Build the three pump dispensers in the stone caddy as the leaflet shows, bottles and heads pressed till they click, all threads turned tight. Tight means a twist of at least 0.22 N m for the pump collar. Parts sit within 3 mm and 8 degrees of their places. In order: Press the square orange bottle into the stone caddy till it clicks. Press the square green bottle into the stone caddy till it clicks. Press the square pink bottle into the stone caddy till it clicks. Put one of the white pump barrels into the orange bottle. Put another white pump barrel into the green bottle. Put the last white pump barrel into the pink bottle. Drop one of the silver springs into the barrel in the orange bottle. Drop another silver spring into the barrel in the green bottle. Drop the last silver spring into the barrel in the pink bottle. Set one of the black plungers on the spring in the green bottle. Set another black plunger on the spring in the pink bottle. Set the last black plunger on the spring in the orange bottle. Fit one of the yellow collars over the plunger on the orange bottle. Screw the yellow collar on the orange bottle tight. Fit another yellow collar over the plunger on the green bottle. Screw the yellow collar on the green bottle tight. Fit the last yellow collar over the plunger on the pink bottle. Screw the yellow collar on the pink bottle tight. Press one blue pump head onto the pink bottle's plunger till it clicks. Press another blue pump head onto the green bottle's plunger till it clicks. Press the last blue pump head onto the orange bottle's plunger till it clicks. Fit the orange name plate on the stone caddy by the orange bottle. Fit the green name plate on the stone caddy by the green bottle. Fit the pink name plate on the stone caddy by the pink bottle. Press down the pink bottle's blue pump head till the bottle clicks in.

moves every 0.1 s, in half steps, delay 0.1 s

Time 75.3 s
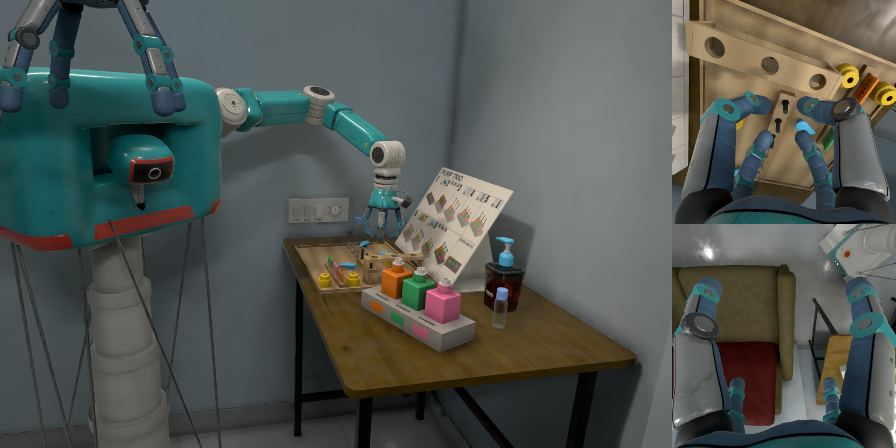C515 R451501354500600500553500585126t500427623i572500623m500572623r428500623e382469359 L529587559500600500477500403036t500525623i525500623m500475623r475500623e481501603

L468512598500512500500
L468512598501512499500
L468514595501512499500
L470520588500512500500
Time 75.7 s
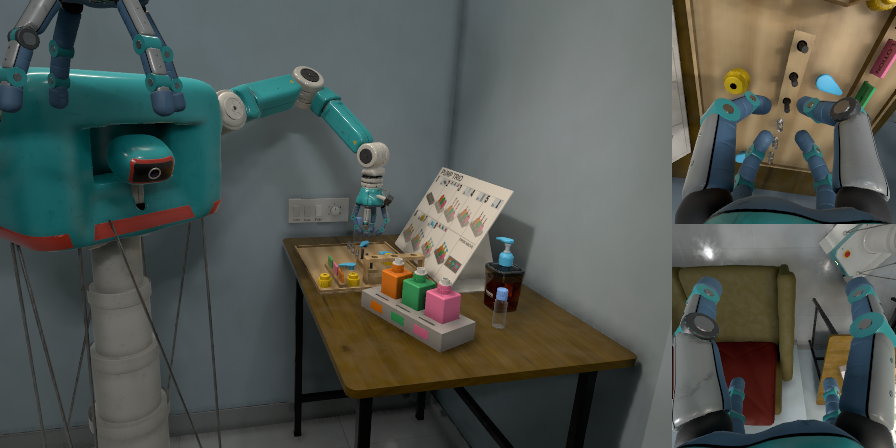C515 R451501354500600500553500585126t500427623i572500623m500572623r428500623e382469359 L522591581500600500468500405036t500525623i525500623m500475623r475500623e473489606

L475528577500510500500
L483532554500506500500
L490530530500504500500
L494518511
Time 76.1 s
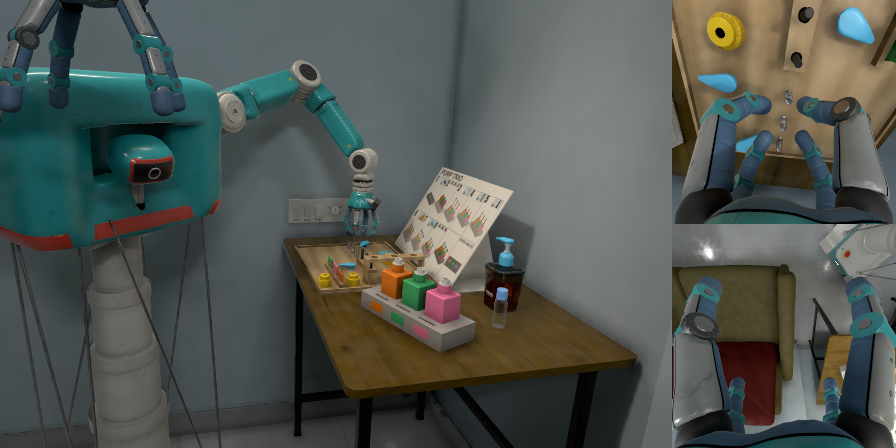C515 R451501354500600500553500585126t500427623i572500623m500572623r428500623e382469359 L518598593500600500463500407036t500525623i525500623m500475623r475500623e472489607

hold
hold
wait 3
L500498497
hold
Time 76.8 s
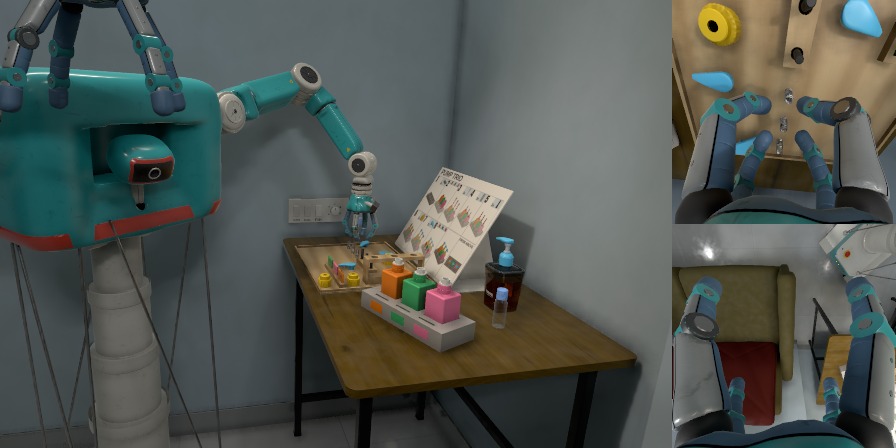C515 R451501354500600500553500585126t500427623i572500623m500572623r428500623e382469359 L518598593500600500462500407036t500525623i525500623m500475623r475500623e472490607

hold
hold
L496512499t500495500i495500500m500504500r505500500
L493528499
L493538499t500495500i495500500m500504500
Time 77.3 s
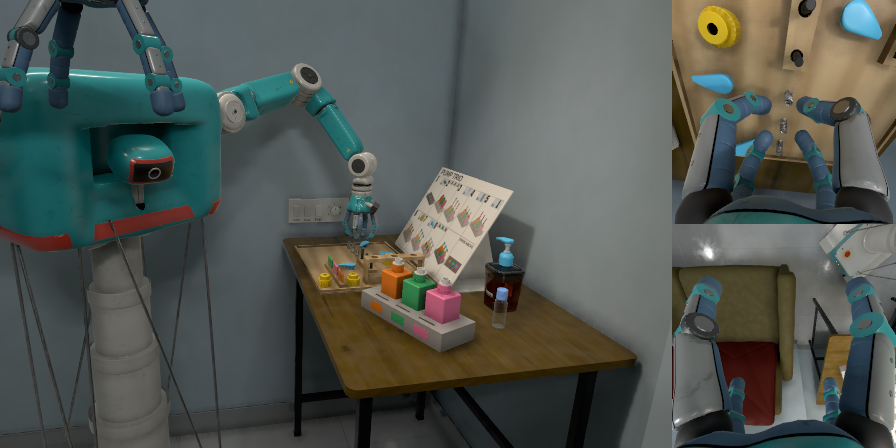C515 R451501354500600500553500585126t500427623i572500623m500572623r428500623e382469359 L517601592500600500462500407032t500522623i523500623m500477623r477500623e473492607

L494540500t500494500i495500500m500505500r505500500
L497532500t500495500i495500500r505500500
L499522501t500495500i495500500m500505500r505500500
L499510501t500495500i494500500m500505500r505500500
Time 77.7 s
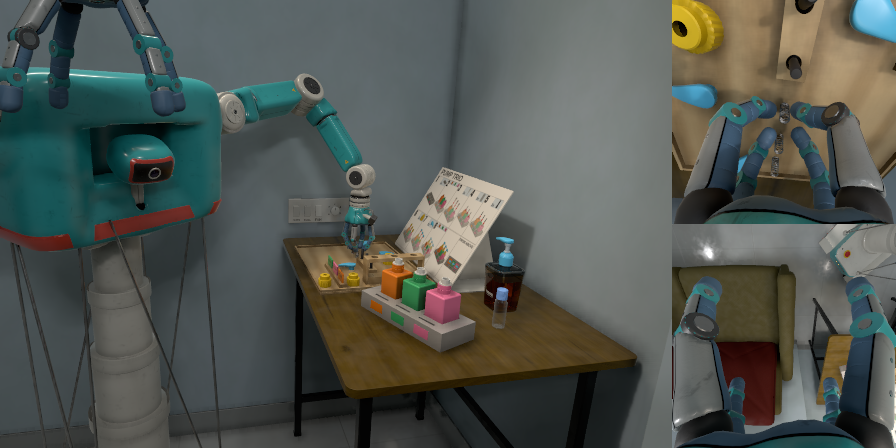C515 R451501354500600500553500585126t500427623i572500623m500572623r428500623e382469359 L517609592500600500462500407021t500516623i517500623m500481623r483500623e474498608

Lt500495500i494500500m500505500r505500500
Lt500495500i494500500m500505500r505500500
Lt500494500i494500500m500505500r505500500
Lt500494500i494500500m500505500r505500500
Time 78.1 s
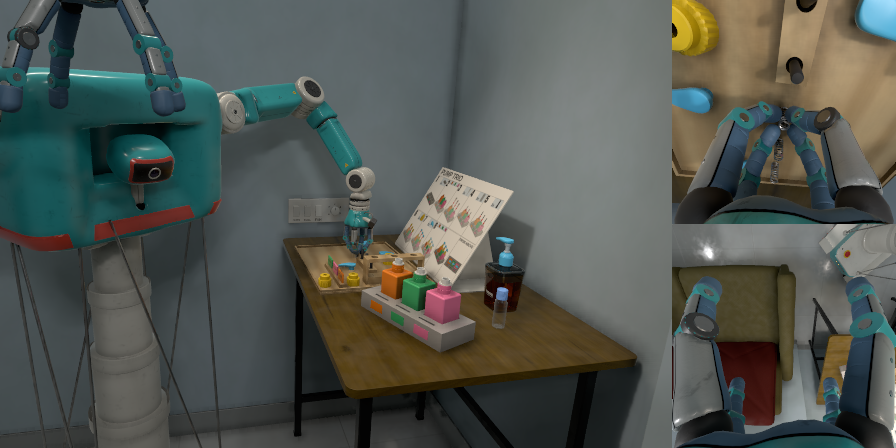C515 R451501354500600500553500585126t500427623i572500623m500572623r428500623e382469359 L517610592500600500462500407009t500510624i511500624m500487623r488500623e474499608

Lt500498499i497500499m500502499r502500499
Lt500496497i492500495m500507496r507500496
Lt500494495i490500493m500510494r510500494
Li491500494m500509495
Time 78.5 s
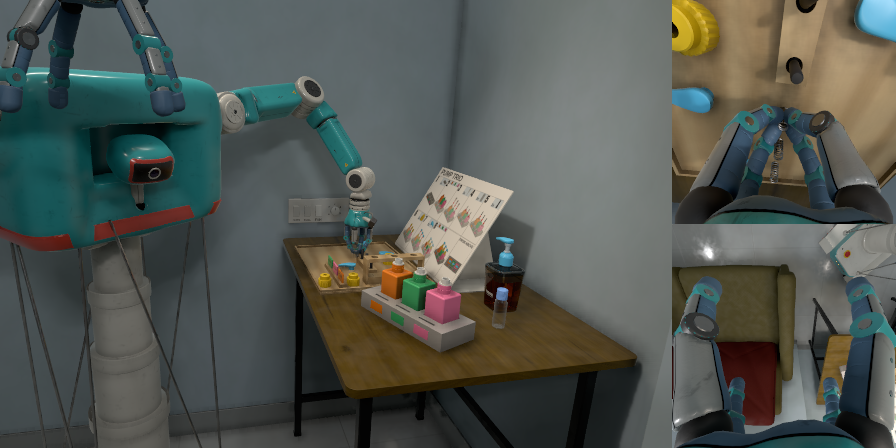C515 R451501354500600500553500585126t500427623i572500623m500572623r428500623e382469359 L517610592500600500462500407007t500508624i509500624m500488623r489500623e474499608

Lr509500495
Lt500495497i492500496
hold
L500494500
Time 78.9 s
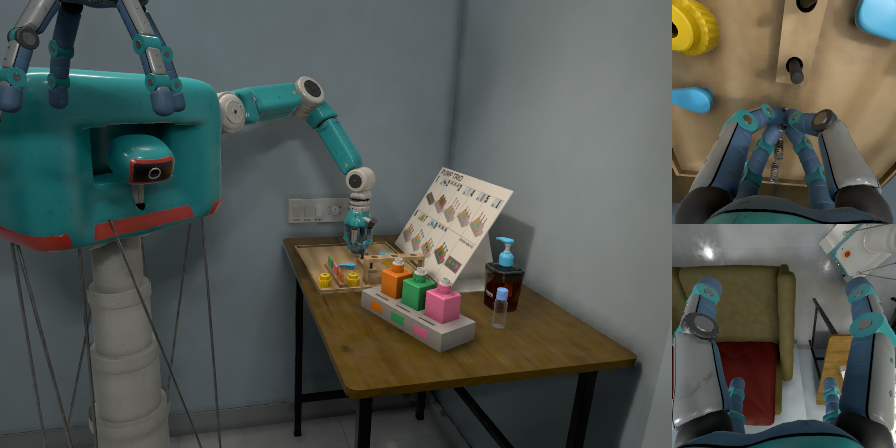C515 R451501354500600500553500585126t500427623i572500623m500572623r428500623e382469359 L517610592500600500462500407006t500508623i509500623m500489623r490500623e474499608

L500476500
L500454500t500495498i492500496m500507497r507500497
L499428496t500496499i494500497m500505498r505500498
L500412486
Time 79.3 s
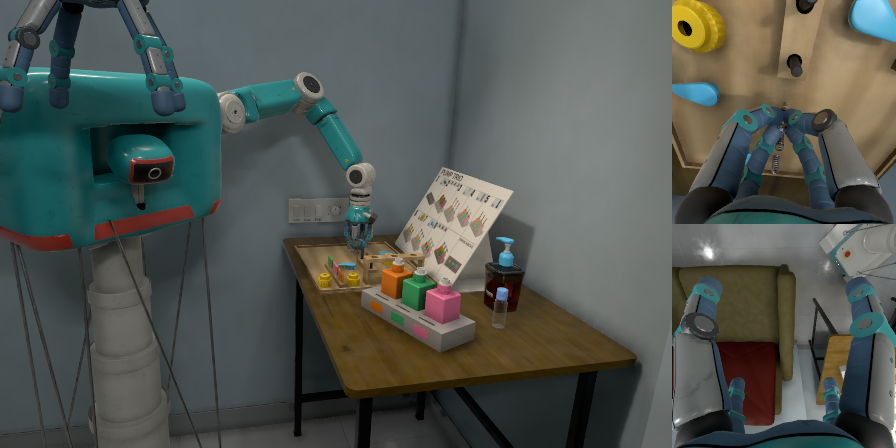C515 R451501354500600500553500585126t500427623i572500623m500572623r428500623e382469359 L517603592500600500463500407006t500508623i509500623m500488623r490500623e472491607

L507416459t500496498m500506497r506500497
L515432431
L519448412
L520462405
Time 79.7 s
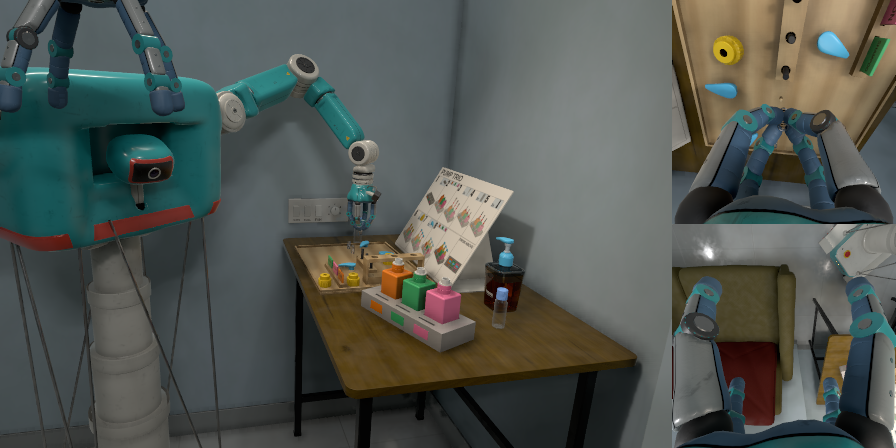C515 R451501354500600500553500585126t500427623i572500623m500572623r428500623e382469359 L519586581500600500462501407006t500508623i509500623m500488623r489500623e471484605

L522466401
L522468401
L522468401
L522468401
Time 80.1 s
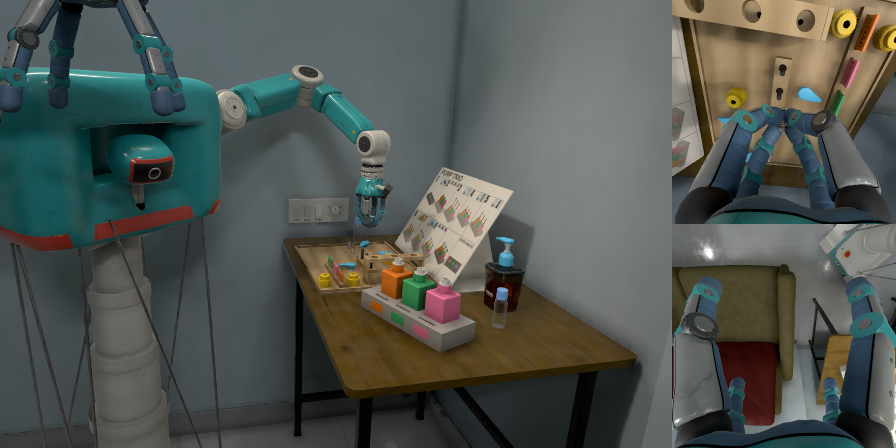C515 R451501354500600500553500585126t500427623i572500623m500572623r428500623e382469359 L524579559500600500463501407006t500508623i509500623m500488623r490500623e478496604

L520468402e551558466
Re500494500 L520468402499500501500e555550453
L522466401
L520468402
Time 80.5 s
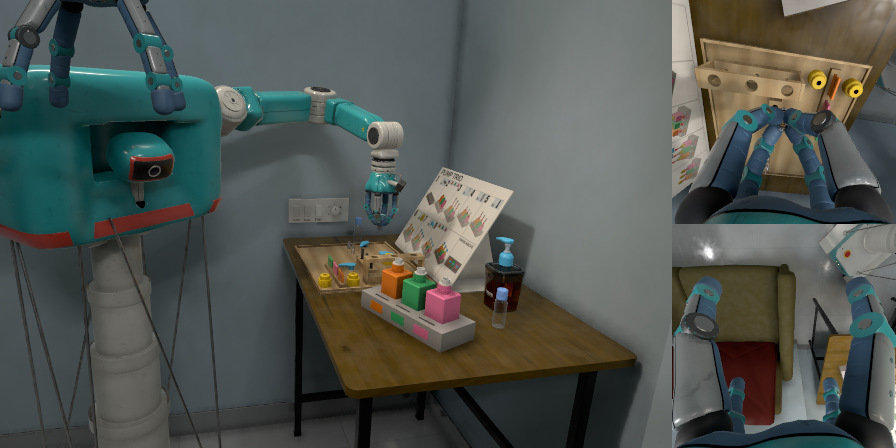C515 R451501354500600500553500585126t500427623i572500623m500572623r428500623e382469359 L529573537500600500463500407006t500508623i509500623m500488623r490500623e490508594

L523466402
L522470401
L520486408
L518502419
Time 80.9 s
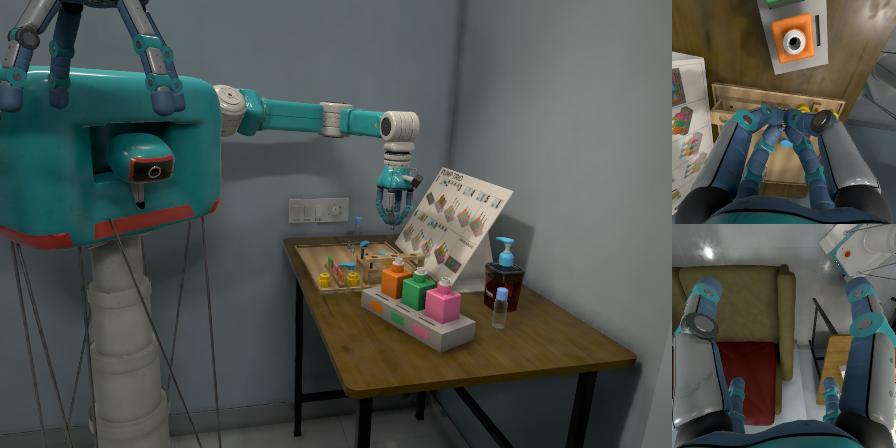C515 R451501354500600500553500585126t500427623i572500623m500572623r428500623e382469359 L535566514500600500463500407006t500508623i509500623m500488623r490500623e501515576

L511520449
L504530479
L499520496
hold
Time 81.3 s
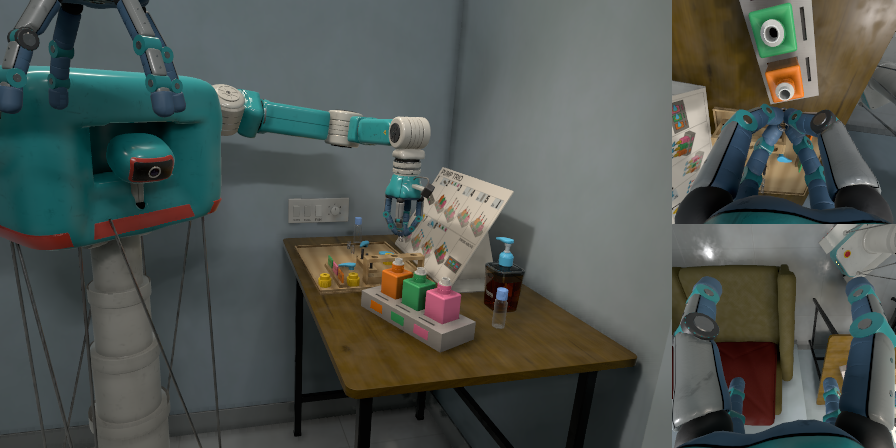C515 R451501354500600500553500585126t500427623i572500623m500572623r428500623e382469359 L537571505500600500463500407006t500508623i509500623m500488623r490500623e503519569

L499498501
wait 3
L499496501
L497496503
hold
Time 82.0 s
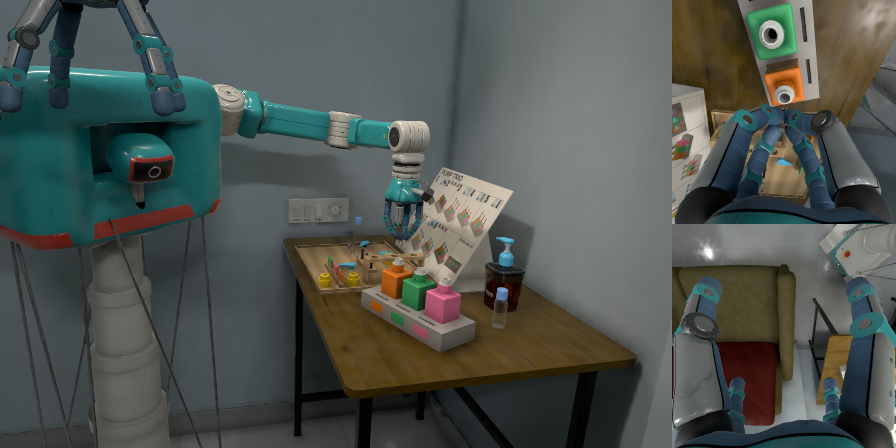C515 R451501354500600500553500585126t500427623i572500623m500572623r428500623e382469359 L537572505500600500463500407006t500508623i509500623m500488623r490500623e503519570

hold
hold
L497500500
L497504500
L497514500
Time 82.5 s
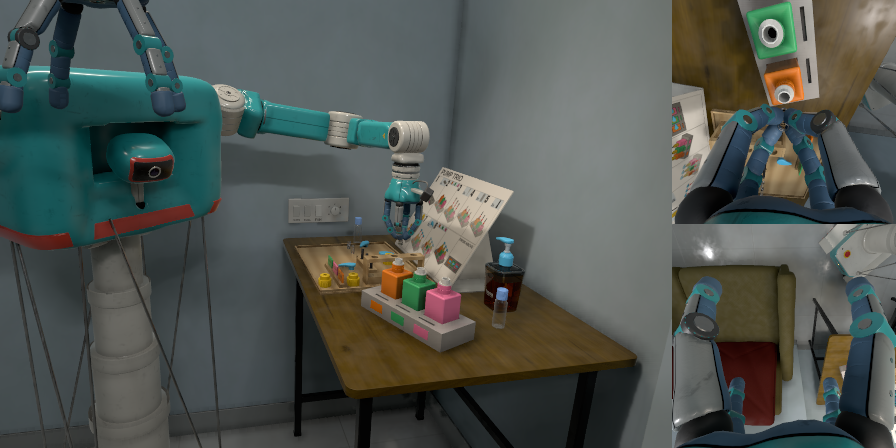C515 R451501354500600500553500585126t500427623i572500623m500572623r428500623e382469359 L536572505500600500463500407006t500508623i509500623m500488623r490500623e503519570

L497522500
L499526501501500501500
L499526501
L499524501
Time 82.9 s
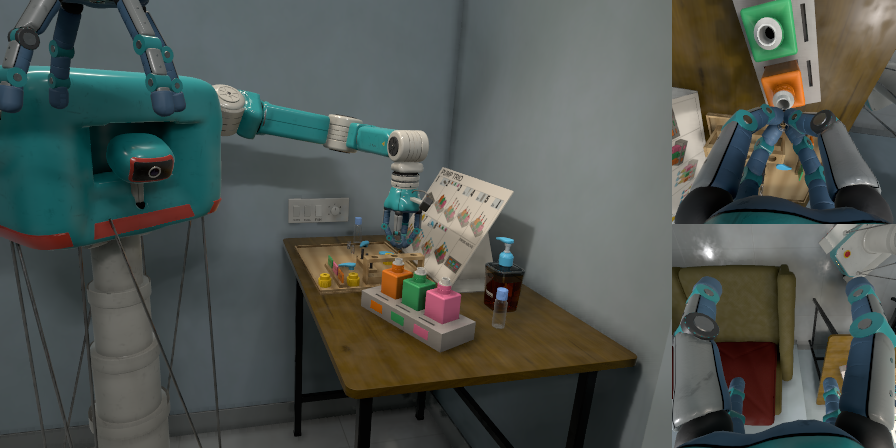C515 R451501354500600500553500585126t500427623i572500623m500572623r428500623e382469359 L536578505499600500463500407006t500508623i509500623m500488623r490500623e503522569

L499520501
L499516499
L499516499
L499508499
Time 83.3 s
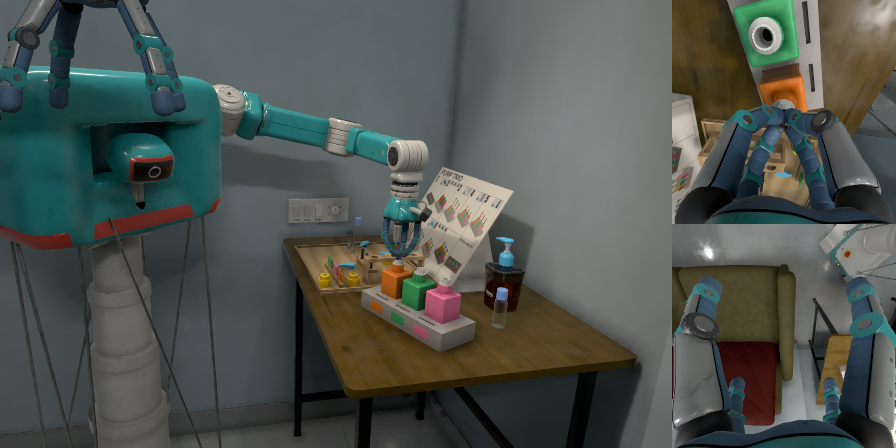C515 R451501354500600500553500585126t500427623i572500623m500572623r428500623e382469359 L536583505499600500463500407006t500508623i509500623m500488623r490500623e502524569

hold
L499496501
hold
Lt500497498i496500498m500505498r505500497
L499498501t500499499i499500499m500502499r502500499
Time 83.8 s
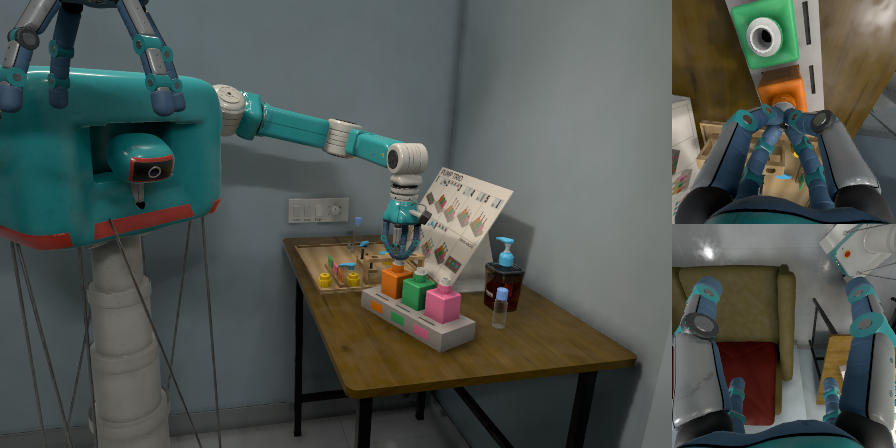C515 R451501354500600500553500585126t500427623i572500623m500572623r428500623e382469359 L536583505499600500463500407006t500508623i509500623m500488623r490500623e502524569

Lt500501500i501500500m500499500r499500500
Lt500502500i502500500m500498500r498500500
L499492501t500503500i503500500m500497500r496500500
L499472501t500504500i504500500m500496500r495500500
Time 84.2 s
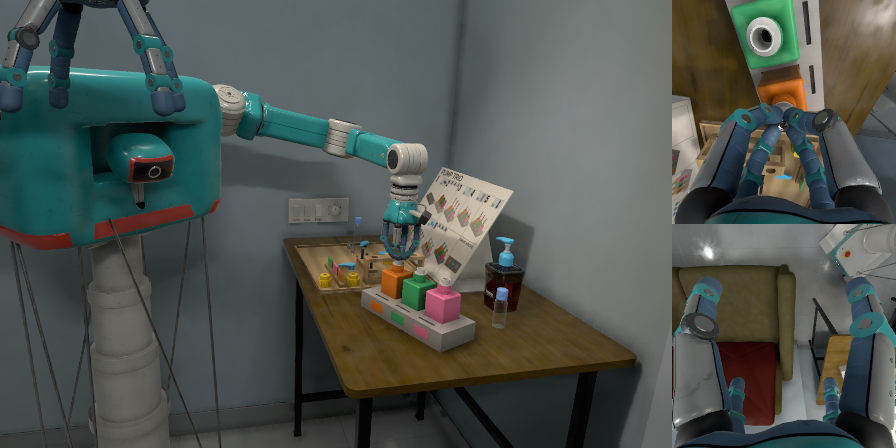C515 R451501354500600500553500585126t500427623i572500623m500572623r428500623e382469359 L536583505499600500463500407010t500510623i511500623m500487623r488500623e502524569

L497456509t500512500i511500500m500488500r489500500
L490456538t500513500i512500500r489500500
L481468571500502500500m500493500
L477490592m500497500
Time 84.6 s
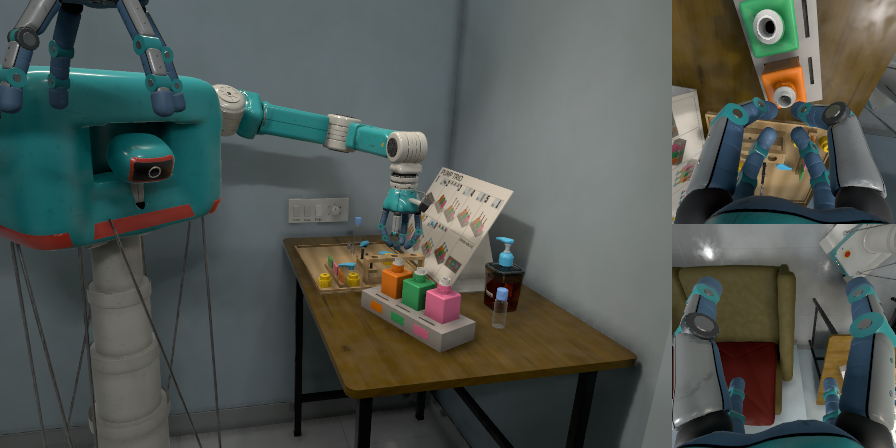C515 R451501354500600500553500585126t500427623i572500623m500572623r428500623e382469359 L535576510500600500463500407032t500522623i521500623m500477623r478500623e500518577

L475508599
L477516601
L477518601500500500500
L477518601
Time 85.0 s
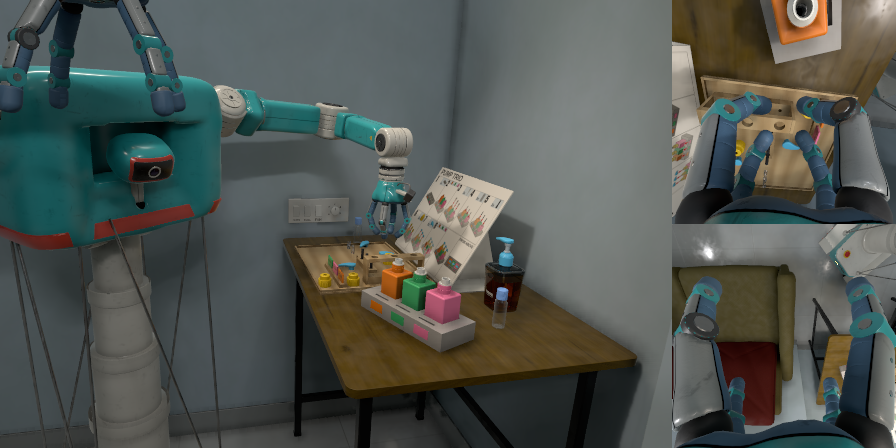C515 R451501354500600500553500585126t500427623i572500623m500572623r428500623e382469359 L530578532500600500462500408036t500525623i524500623m500475623r475500623e490510594

L477518601
L477518601
L477518598500502500500
L478518599
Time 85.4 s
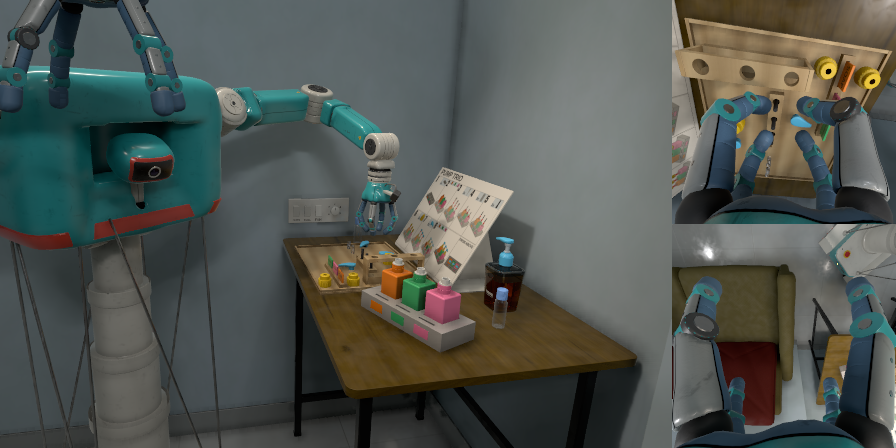C515 R451501354500600500553500585126t500427623i572500623m500572623r428500623e382469359 L525582555500600500462500408036t500525623i524500623m500475623r475500623e478497604

L478518599
L478516599
L477518601500500497500
L477518601
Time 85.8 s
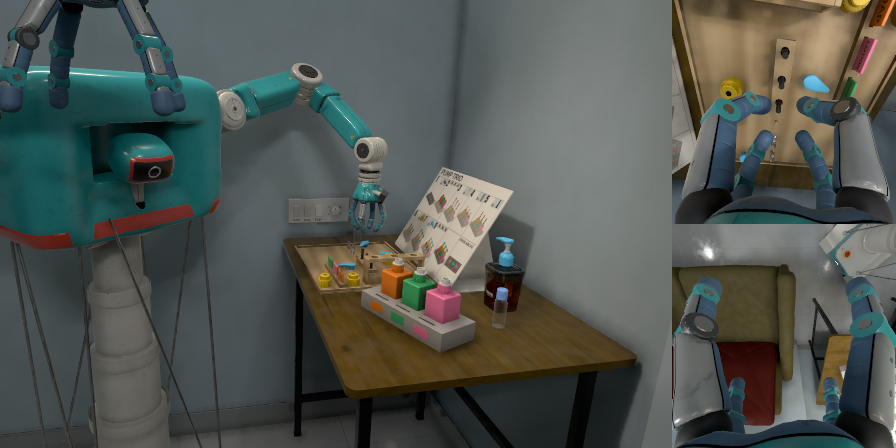C515 R451501354500600500553500585126t500427623i572500623m500572623r428500623e382469359 L520587577500600500461500408036t500525623i524500623m500475623r475500623e472485606

L478520599
L481526594
L482532581500502500500
L488534555
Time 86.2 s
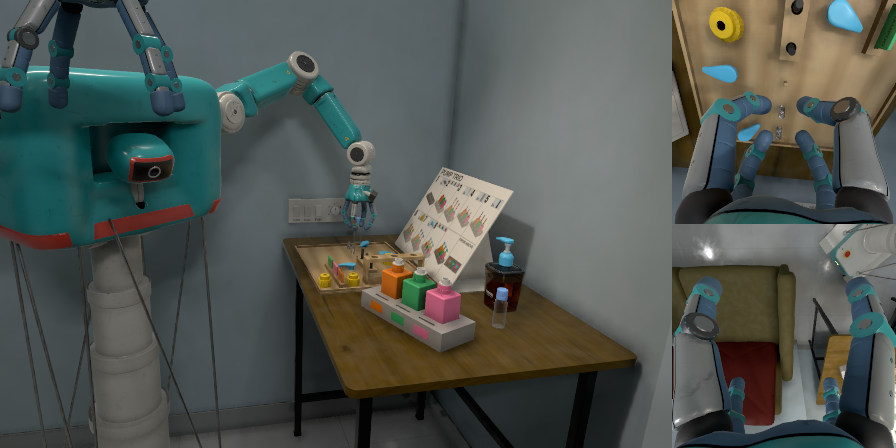C515 R451501354500600500553500585126t500427623i572500623m500572623r428500623e382469359 L516593598500600500461500408036t500525623i524500623m500475623r475500623e470483606

L493532530
L496518510
L499504501
hold
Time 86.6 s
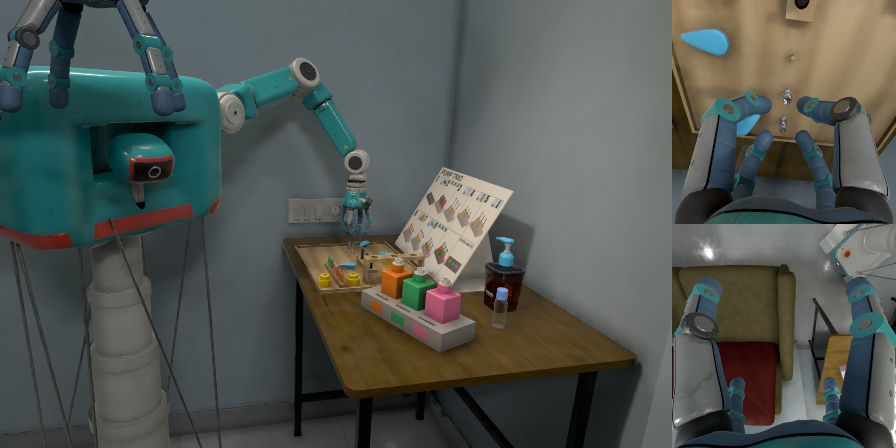C515 R451501354500600500553500585126t500427623i572500623m500572623r428500623e382469359 L514598604500600500460500408036t500525623i524500623m500475623r475500623e470486607

hold
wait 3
L499498499
hold
L500498500
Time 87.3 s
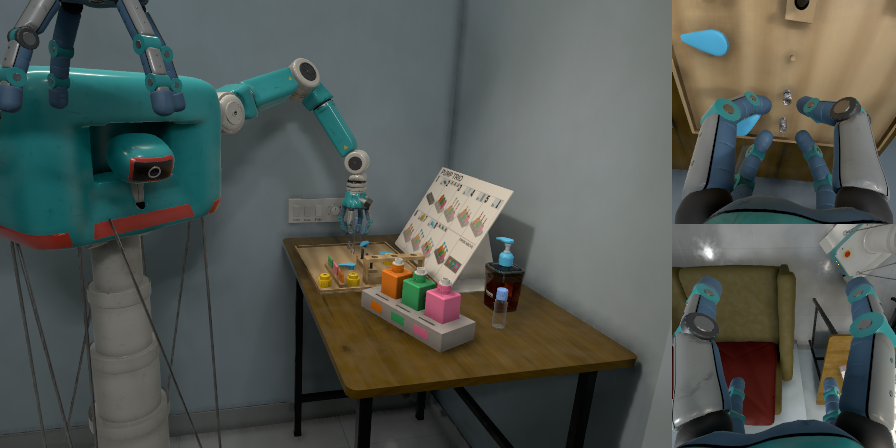C515 R451501354500600500553500585126t500427623i572500623m500572623r428500623e382469359 L514598603500600500460500408036t500525623i524500623m500475623r475500623e470486607

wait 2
L497514500t500495500i494500500m500505500r505500500
L494530500
L494538500t500495500i494500500m500505500r505500500
L496540501t500495500i494500500m500505500r505500500
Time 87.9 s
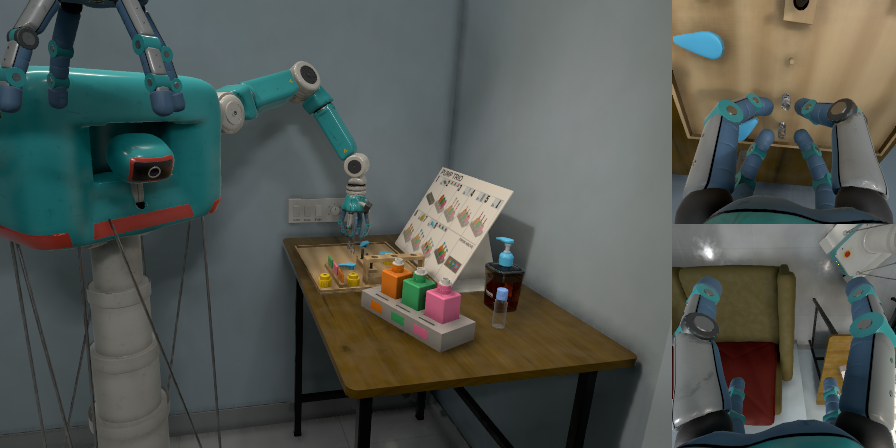C515 R451501354500600500553500585126t500427623i572500623m500572623r428500623e382469359 L514603603500600500460500408028t500520623i520500624m500479623r479500623e471491608

L499532501t500495500i494500500m500505500r505500500
L499522501t500495500i494500500m500505500r505500500
Lt500495500i494500500m500505500r505500500
L500500500t500495500i494500500m500506500r505500500
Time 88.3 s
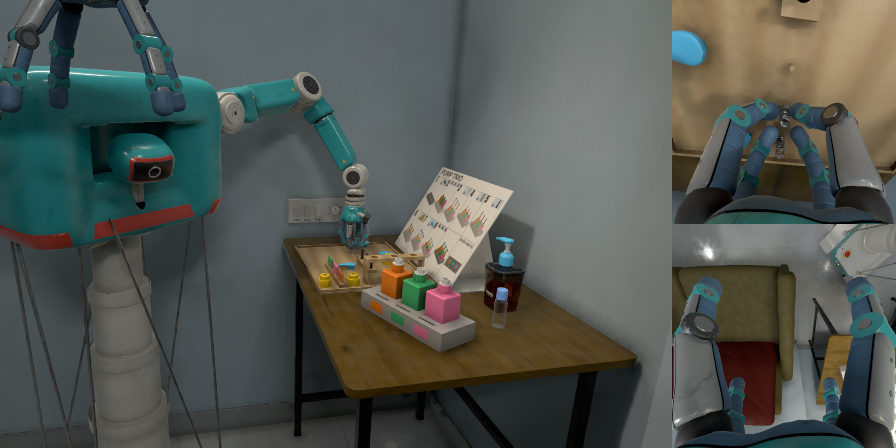C515 R451501354500600500553500585126t500427623i572500623m500572623r428500623e382469359 L514610603500600500460500408017t500515623i514500624m500484623r484500623e472496609

L500498500t500495500i494500500m500506500r506500500
Lt500495500i493500500m500506500r506500500
Lt500494500i493500499m500506500r506500500
Lt500497498i494500496m500505497r505500497
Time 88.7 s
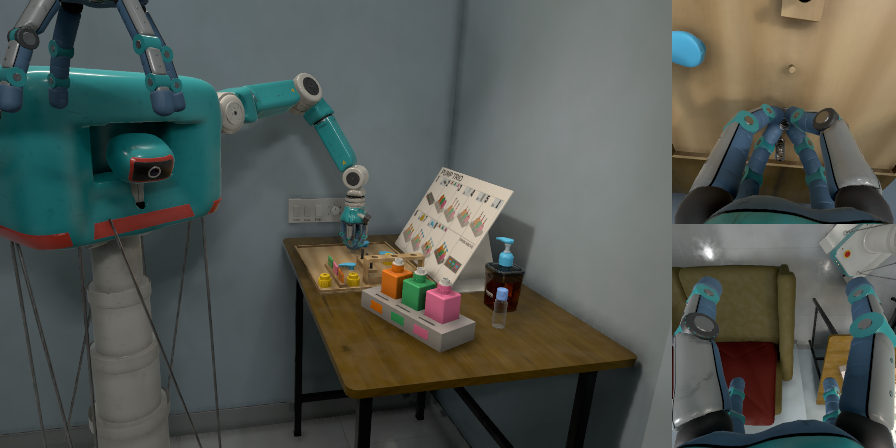C515 R451501354500600500553500585126t500427623i572500623m500572623r428500623e382469359 L514610603500600500460500408007t500510624i509500625m500489624r488500624e472496609

Lt500494495i489500492m500510493r510500493
Li490500493
L499498501i491500495m500509495r509500495
Lm500508496
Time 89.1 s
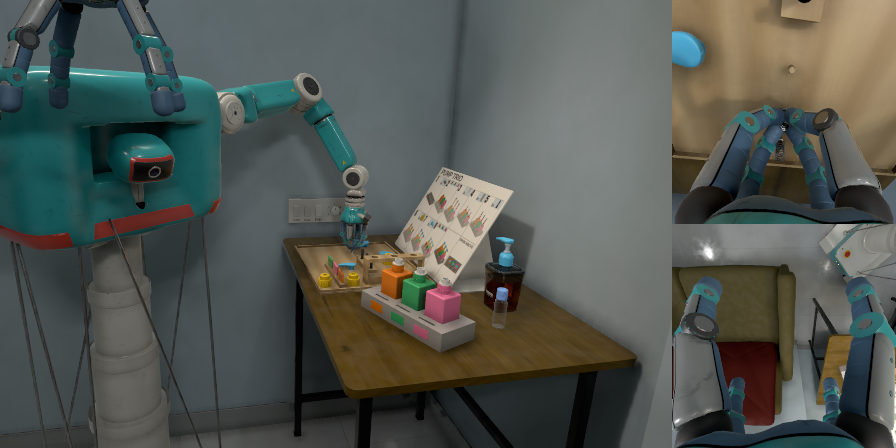C515 R451501354500600500553500585126t500427623i572500623m500572623r428500623e382469359 L514610603500600500460500408006t500509623i508500623m500490623r489500623e472496609

hold
hold
L499476501
L500452497
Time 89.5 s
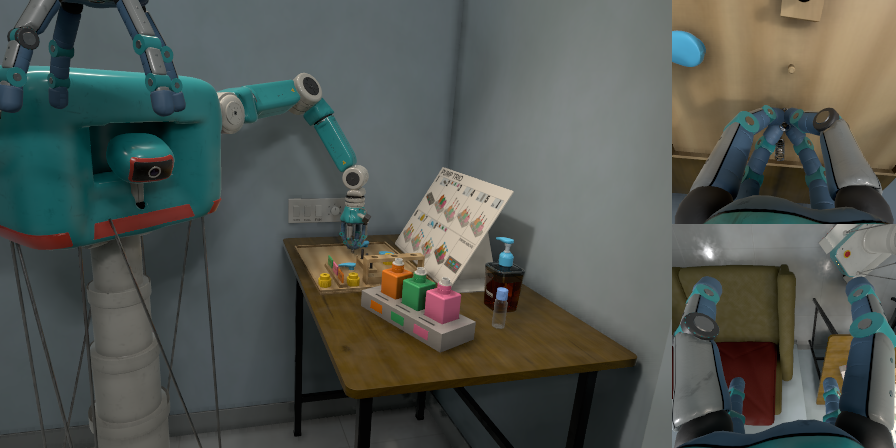C515 R451501354500600500553500585126t500427623i572500623m500572623r428500623e382469359 L514609603500600500460500408006t500509623i508500623m500490623r489500623e472494608

L503432483
L508424466
L516432440
L523450416
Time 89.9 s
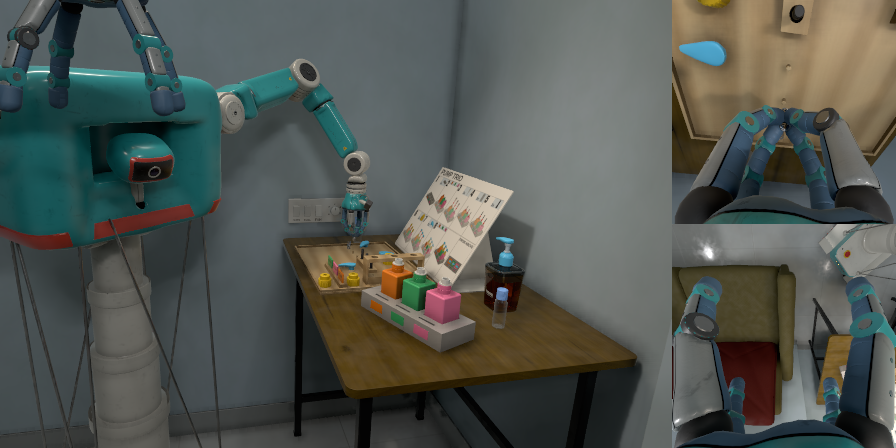C515 R451501354500600500553500585126t500427623i572500623m500572623r428500623e382469359 L515595598501600500460500408006t500509623i508500623m500490623r489500623e470484606

L526462405
L526468402
L526470402499500501500
L526472402
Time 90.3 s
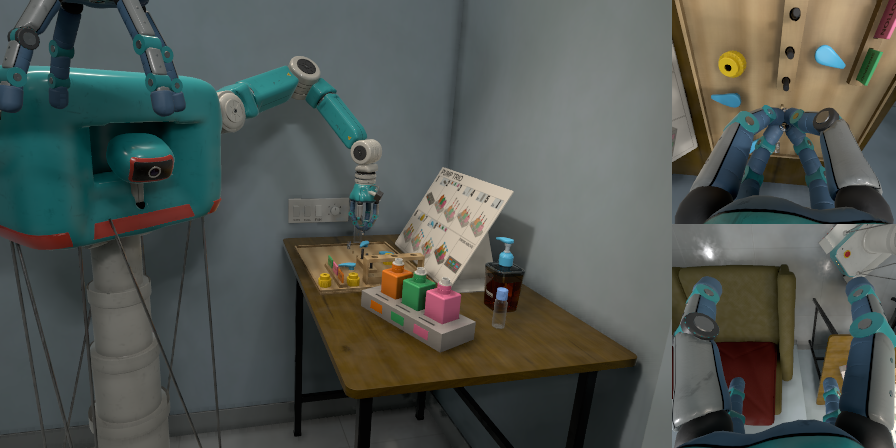C515 R451501354500600500553500585126t500427623i572500623m500572623r428500623e382469359 L521587577501600500460500408006t500509623i508500623m500490623r489500623e473489606

L527470401
L527470404
L529470402t500495498e546556470
L527470404
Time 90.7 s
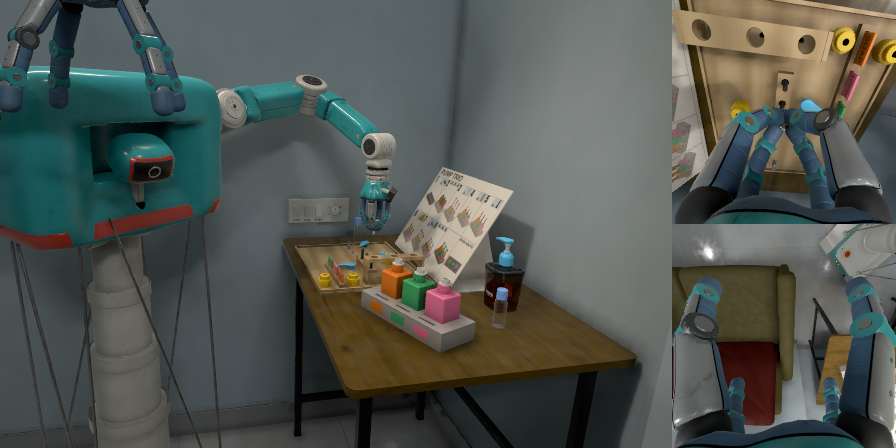C515 R451501354500600500553500585126t500427623i572500623m500572623r428500623e382469359 L528581554500600500460500408006t500509623i508500623m500490623r489500623e482501602

L526470402
L526470402
L526470402
L527470401
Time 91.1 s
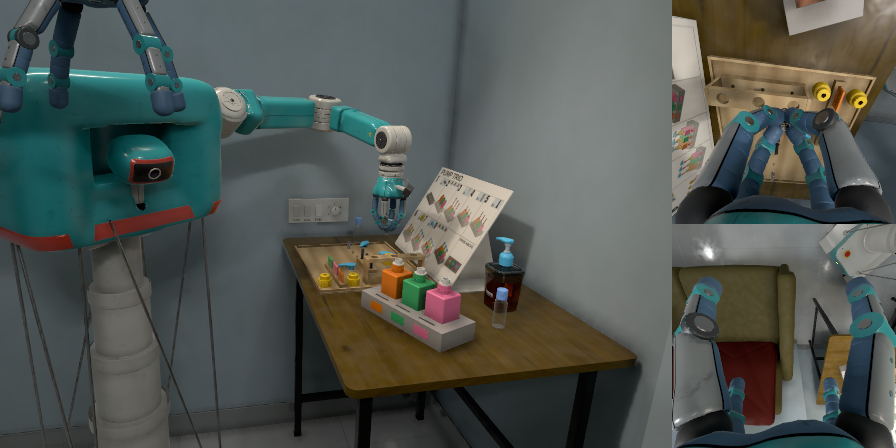C515 R451501354500600500553500585126t500427623i572500623m500572623r428500623e382469359 L534574532501600500460500408006t500509623i508500623m500490623r489500623e493512589

L529470402500500500500
L527470404
L527470404
L527472404
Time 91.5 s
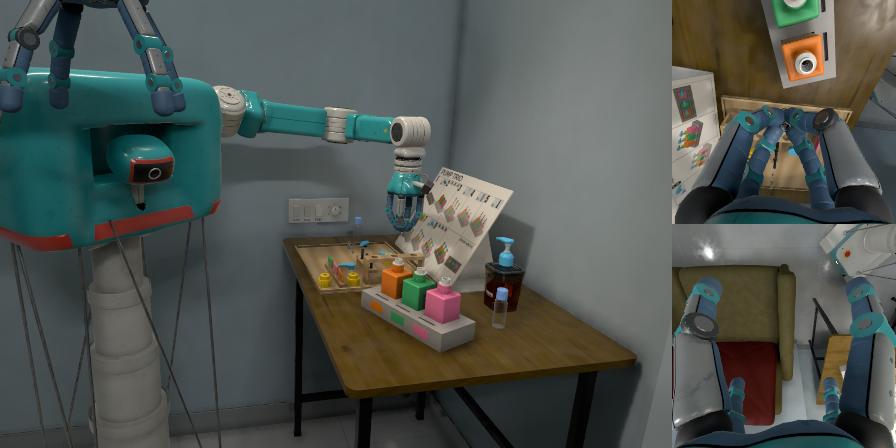C515 R451501354500600500553500585126t500427623i572500623m500572623r428500623e382469359 L541568510500600500460500408006t500509623i508500623m500490623r489500623e503517570

L525486406
L522504418500500500500
L514522449
L504530482
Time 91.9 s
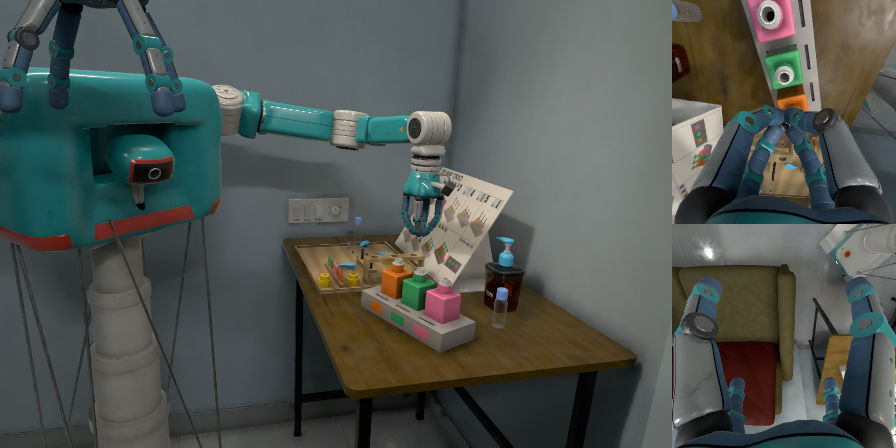C515 R451501354500600500553500585126t500427623i572500623m500572623r428500623e382469359 L546568491500600500460500408006t500509623i508500623m500490623r489500623e507519552

L499520499
hold
L500498500
hold
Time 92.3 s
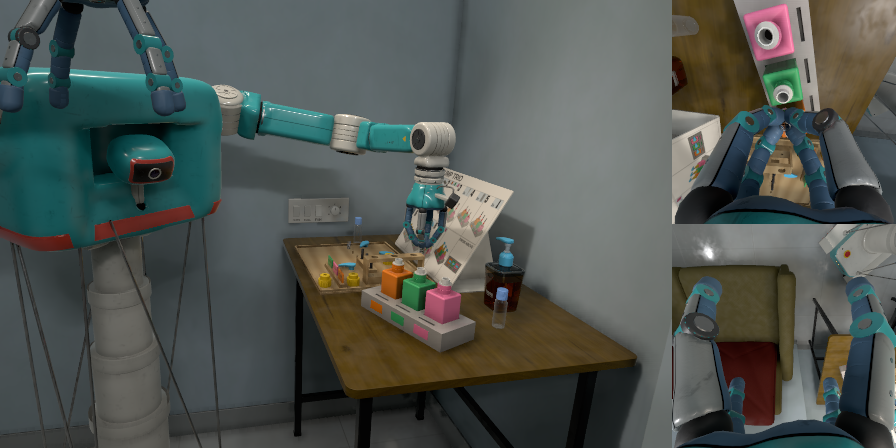C515 R451501354500600500553500585126t500427623i572500623m500572623r428500623e382469359 L546571490500600500460500408006t500509623i508500623m500490623r489500623e507520551

hold
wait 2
L497496503
hold
hold
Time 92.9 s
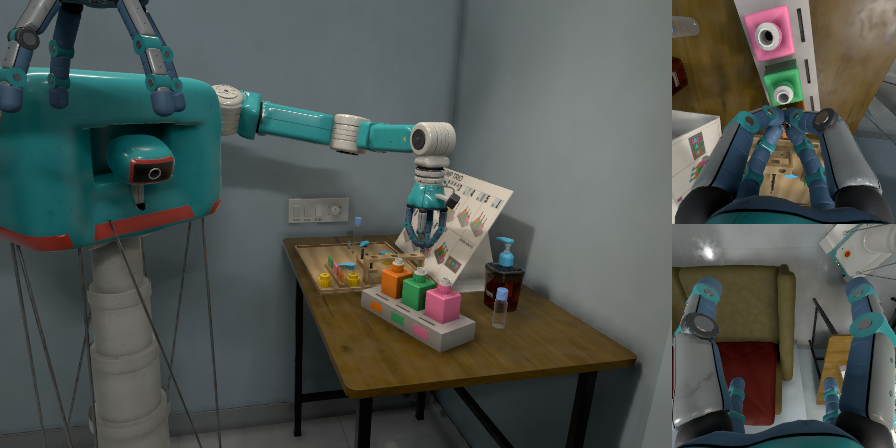C515 R451501354500600500553500585126t500427623i572500623m500572623r428500623e382469359 L546571490500600500460500408006t500509623i508500623m500490623r489500623e507520552

hold
L497500503
L499504504
L500512503m499508496
L499522501m499508496
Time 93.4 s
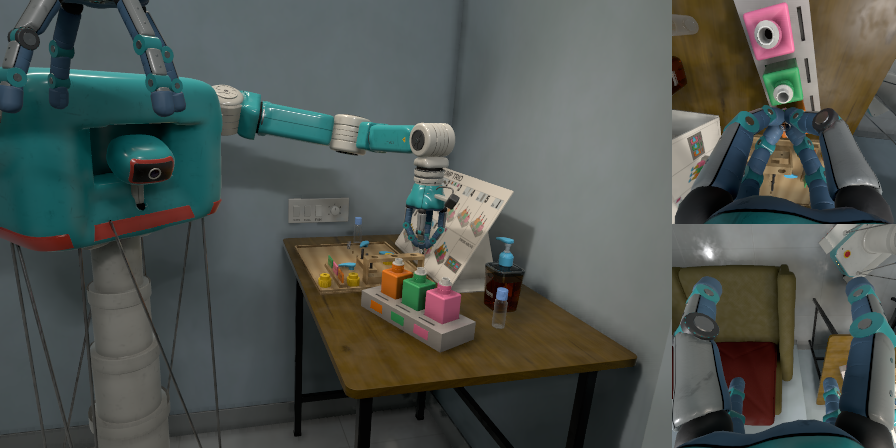C515 R451501354500600500553500585126t500427623i572500623m500572623r428500623e382469359 L546572491500600500460500408006t500509623i508500623m500490623r489500623e507521552

L499528501m499508496
L500528500m499508496
L500524500m499508496
L499520501t500494497m499508496
